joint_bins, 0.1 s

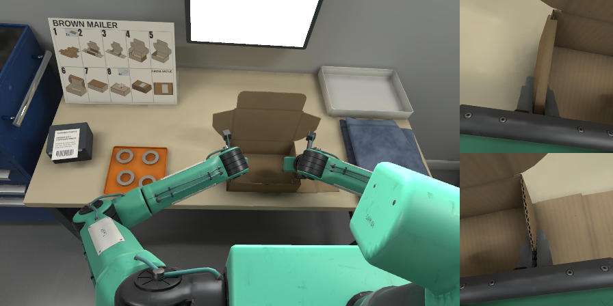R joints 44 32 -73 105 23 -79 71, 578 -112 823, 49 -1 -87, -2 -100 0, 3. L joints 39 31 -66 106 23 -82 64, 568 116 821, 46 0 -89, 0 -100 0, 10. Torso joints 703. Base. Camera 36 192 1733, 54 -8 -84, -2 -100 8

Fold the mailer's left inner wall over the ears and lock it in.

128 128 128 128 129 128 128 100 129 128 128 129 129 126 128 0 128 128 128 128
